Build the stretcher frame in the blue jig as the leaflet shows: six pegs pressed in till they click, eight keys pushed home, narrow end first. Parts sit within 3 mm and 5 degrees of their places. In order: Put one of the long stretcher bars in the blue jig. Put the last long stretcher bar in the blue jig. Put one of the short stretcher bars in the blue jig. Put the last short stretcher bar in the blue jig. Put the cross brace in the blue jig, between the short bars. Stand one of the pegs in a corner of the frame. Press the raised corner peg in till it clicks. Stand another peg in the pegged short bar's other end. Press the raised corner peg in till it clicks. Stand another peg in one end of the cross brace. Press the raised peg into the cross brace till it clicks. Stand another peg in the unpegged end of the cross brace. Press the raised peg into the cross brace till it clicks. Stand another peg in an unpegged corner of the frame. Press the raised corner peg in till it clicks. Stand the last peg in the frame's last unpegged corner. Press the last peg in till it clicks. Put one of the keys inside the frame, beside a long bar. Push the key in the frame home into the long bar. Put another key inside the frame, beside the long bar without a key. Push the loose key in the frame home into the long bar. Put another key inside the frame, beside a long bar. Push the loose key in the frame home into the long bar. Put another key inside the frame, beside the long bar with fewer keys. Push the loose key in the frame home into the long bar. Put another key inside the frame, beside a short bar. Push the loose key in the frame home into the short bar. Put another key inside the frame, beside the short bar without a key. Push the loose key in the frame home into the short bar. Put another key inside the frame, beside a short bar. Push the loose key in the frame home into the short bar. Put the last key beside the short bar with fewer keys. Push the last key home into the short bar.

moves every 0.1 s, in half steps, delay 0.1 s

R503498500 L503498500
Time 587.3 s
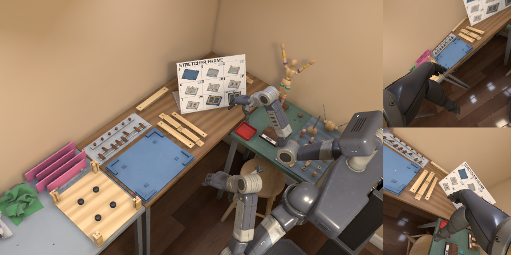C549 R585822556500600500433500574096t515488623i521606624m504606625r487607622l472604602e641830507 L554814443500600500567500426096t515512623i521394624m504394625r487393622l472396602e565821373

B502502500
B508507500
R502500499 B517514500
B526521501
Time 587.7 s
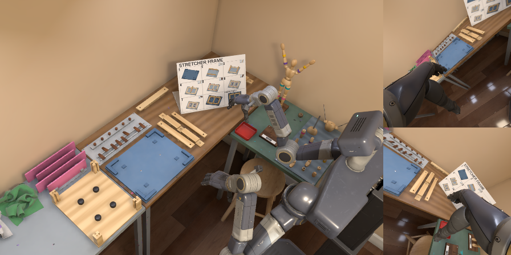C549 R584821556500600500433500574096t515488623i521606624m504606625r487607622l472604602e639830507 L553814443500600500567500426096t515512623i521394624m504394625r487393622l472396602e563821373

L493504500 B533527501
B539532501
B544536501
B547539501
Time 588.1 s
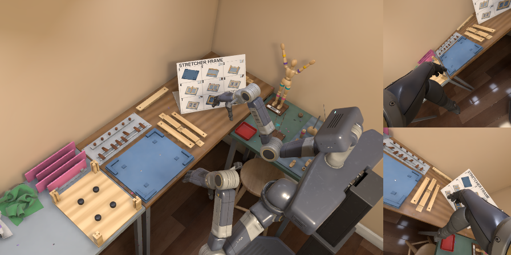C549 R562822559500600500433500574096t515488623i521606624m504606625r487607622l472604602e621830510 L532814446500600500567500426096t515512623i521394624m504394625r487393622l472396602e546821375

B549541501
B550541501
B550541501
B548539501
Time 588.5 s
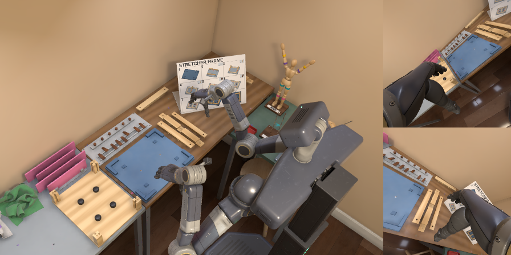C549 R537822562500600500433500574096t515488623i521606624m504606625r487607622l472604602e593830514 L507814449500600500567500426096t515512623i521394624m504394625r487393622l472396602e518821379

B544537501
B540533501
B534528501
B527521501
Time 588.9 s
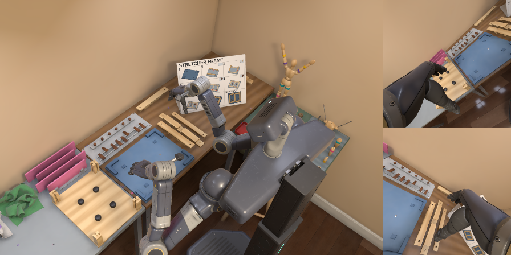C549 R508822566501600500433500574096t515488623i521606624m504606625r487607622l472604602e568830518 L478814453501600500568500426096t515512623i521394624m504394625r487393622l472396602e492821382

B519515500
B511509500
B505503501
B508498505
